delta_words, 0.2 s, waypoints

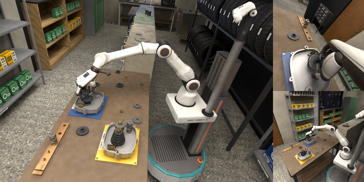R -280 753 960, -3 100 -3, -79 -4 -61, 10, tips 25 43 155, 26 86 158, 9 64 89, -15 61 80, -32 60 72. Base. Camera 839, 6 57 82, 100 -10 0

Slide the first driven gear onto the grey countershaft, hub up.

R down 16 near 1 tipaway 0 close 10t502517492i503485492m500500501r500500499l501500500 B500500500
